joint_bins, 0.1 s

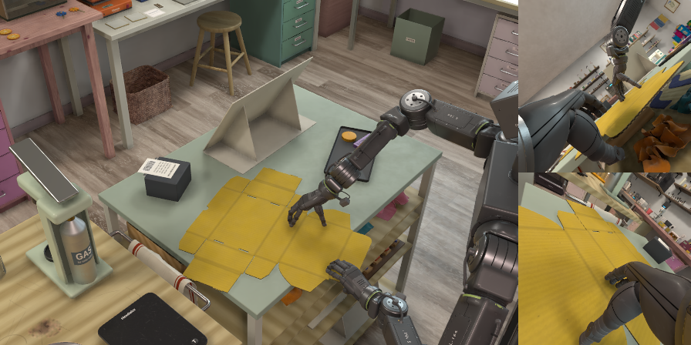R joints 87 34 -112 96 50 -39 64, 562 -66 815, -2 8 -100, 92 40 1, 81, tips 13 -10 103, 18 89 104, 3 90 105, -11 90 102, -24 88 86. L joints 9 57 -61 126 -62 -33 101, 410 99 812, 61 -37 -70, -59 37 -72, 60, tips 13 -3 104, 18 -76 105, 3 -76 105, -10 -76 102, -23 -76 91. Torso joints 674. Base. Camera 220 1168 2027, 30 -72 -62, -92 -39 1

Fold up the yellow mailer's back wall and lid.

128 128 128 128 128 128 128 255 128 128 128 128 128 128 128 128 128 128 128 128 128 128 128 127 120 127 124 119 128 129 189 128 128 128 128 128 128 128 128 128 128 128 128 128 128 128 128 128 128 128
